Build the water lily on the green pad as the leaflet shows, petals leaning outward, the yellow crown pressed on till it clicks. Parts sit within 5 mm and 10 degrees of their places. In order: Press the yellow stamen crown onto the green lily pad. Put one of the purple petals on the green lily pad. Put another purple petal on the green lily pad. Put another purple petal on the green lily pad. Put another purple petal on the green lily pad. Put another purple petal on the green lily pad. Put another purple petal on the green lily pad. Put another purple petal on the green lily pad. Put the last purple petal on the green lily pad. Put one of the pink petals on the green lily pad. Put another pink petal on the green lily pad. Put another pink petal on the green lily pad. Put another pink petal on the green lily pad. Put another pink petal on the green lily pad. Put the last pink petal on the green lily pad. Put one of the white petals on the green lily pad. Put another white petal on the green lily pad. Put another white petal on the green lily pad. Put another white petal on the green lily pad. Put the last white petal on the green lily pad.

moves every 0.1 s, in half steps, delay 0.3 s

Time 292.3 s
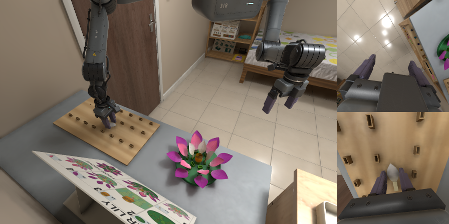C542 R426649396500600500462500408036e438520442 L607607375500600500404500473094e626584459

R500500500500500500497
hold
hold
hold
hold
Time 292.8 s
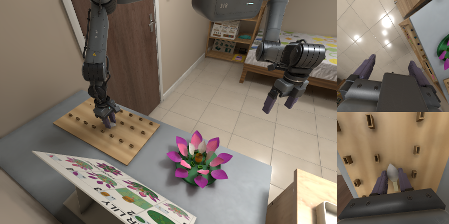C542 R426649396500600500462500408031e438520442 L607607375500600500404500473094e626584459

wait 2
R502480498498502500500
R503462493495508503500
R504464481485524507500
R510480471474538510500
R515486466463548510500
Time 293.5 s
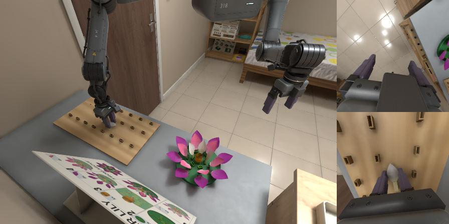C542 R427648396500600499461499408031e438519442 L607607375500600500404500473094e626584458

R516486462457554510500
R515484458452556506500
R517482457451554503500
R518482459451550499500
R518482459448548495500
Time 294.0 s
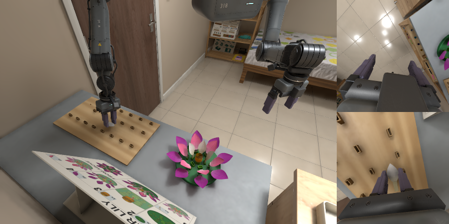C542 R429641388487596475432473432031e436511446 L607607376500600500404500473094e626584459

R518482459445546492500
R518482459442542488500
R518480461442538486500
R518480461441536484500
R518480461440532480500
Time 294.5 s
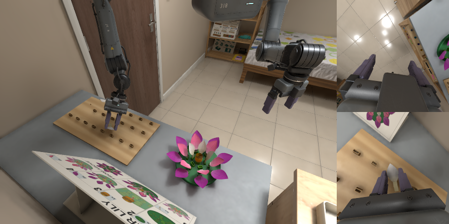C542 R434636376469576443411456490031e436513446 L607607375500600500404500473094e626584458

R517480466440526480500
R514482472447520483500
R513486477456514485500
R510498481469510488500e525556484
R507510486480504494500
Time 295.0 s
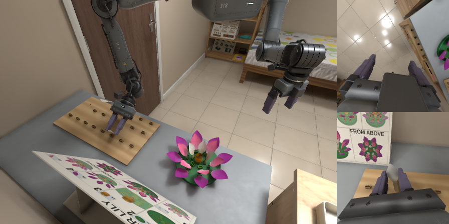C542 R439630366457545421410482539031e440530442 L607607375500600500404500473094e626584458

R504510491489502498500
R500510498
R498506500
R500504500
hold
